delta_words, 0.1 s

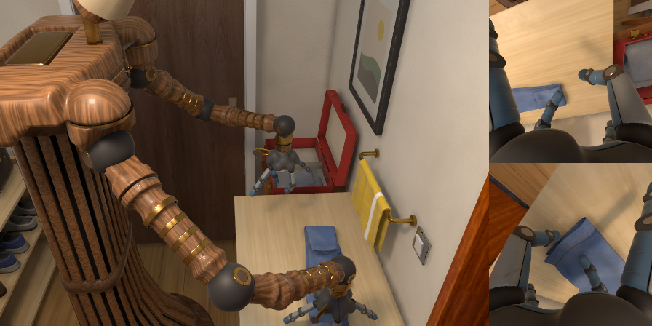R 276 1256 840, 0 100 7, -4 -7 100, 60, tips 0 -40 179, 146 0 157, 0 40 178, -146 0 157. L 145 1094 1370, 0 100 -1, -54 1 84, 50, tips 0 35 179, 146 0 158, 0 -35 179, -146 0 158. Base. Camera 1341, 0 58 81, 100 1 0

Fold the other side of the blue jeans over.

R down 1 away 1 open 1t500500500i500500500m500500500r500500500 L right 0 close 1t500501500i500500500m500500501r500500500 B500500500
